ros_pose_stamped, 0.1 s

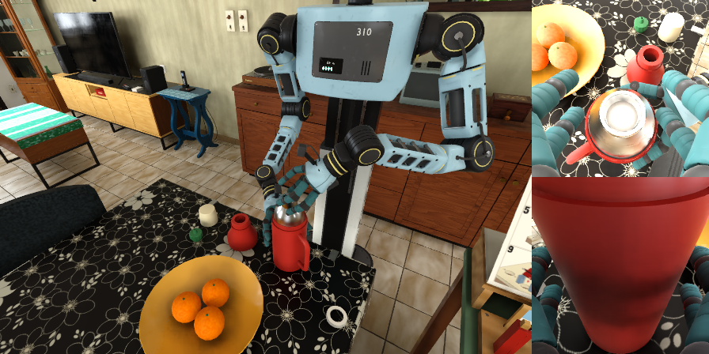R 402 -43 93, 68 67 -29, 71 -71 1, 111, tips 19 -63 131, 19 63 131, -19 63 131, -19 -63 131. L 417 -40 251, 29 -70 -66, -92 -39 0, 67, tips 19 42 131, 19 -42 131, -19 -41 131, -19 42 131. Base. Camera 895 178 677, -71 -41 -57, -47 88 -4
right_pose: {position: {x: 0.4021, y: -0.0432, z: 0.0933}, orientation: {x: -0.742, y: -0.310, z: -0.550, w: 0.225}}
right_gripper: {position: 0.1105}
right_thumb: {thumb_x: 0.0188, thumb_y: -0.0634, thumb_z: 0.1314}
right_index: {index_x: 0.0186, index_y: 0.0633, index_z: 0.1308}
right_middle: {middle_x: -0.0186, middle_y: 0.0634, middle_z: 0.1311}
right_ring: {ring_x: -0.0186, ring_y: -0.0626, ring_z: 0.1310}
left_pose: {position: {x: 0.4173, y: -0.0398, z: 0.2513}, orientation: {x: 0.758, y: -0.504, z: 0.344, w: 0.230}}
left_gripper: {position: 0.0669}
left_thumb: {thumb_x: 0.0186, thumb_y: 0.0416, thumb_z: 0.1309}
left_index: {index_x: 0.0186, index_y: -0.0415, index_z: 0.1310}
left_middle: {middle_x: -0.0186, middle_y: -0.0414, middle_z: 0.1312}
left_ring: {ring_x: -0.0186, ring_y: 0.0417, ring_z: 0.1309}
base: {forward: 0.0000, left: 0.0000, turn_left: 0.000}

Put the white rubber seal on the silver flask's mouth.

right_pose: {position: {x: 0.3956, y: -0.0498, z: 0.0958}, orientation: {x: -0.742, y: -0.310, z: -0.550, w: 0.225}}
right_gripper: {position: 0.1101}
right_thumb: {thumb_x: 0.0188, thumb_y: -0.0632, thumb_z: 0.1314}
right_index: {index_x: 0.0186, index_y: 0.0634, index_z: 0.1307}
right_middle: {middle_x: -0.0186, middle_y: 0.0625, middle_z: 0.1307}
right_ring: {ring_x: -0.0186, ring_y: -0.0627, ring_z: 0.1309}
left_pose: {position: {x: 0.4168, y: -0.0372, z: 0.2597}, orientation: {x: 0.758, y: -0.505, z: 0.344, w: 0.230}}
left_gripper: {position: 0.0674}
left_thumb: {thumb_x: 0.0186, thumb_y: 0.0416, thumb_z: 0.1307}
left_index: {index_x: 0.0186, index_y: -0.0425, index_z: 0.1308}
left_middle: {middle_x: -0.0186, middle_y: -0.0416, middle_z: 0.1310}
left_ring: {ring_x: -0.0186, ring_y: 0.0418, ring_z: 0.1308}
base: {forward: 0.0001, left: 0.0000, turn_left: 0.000}
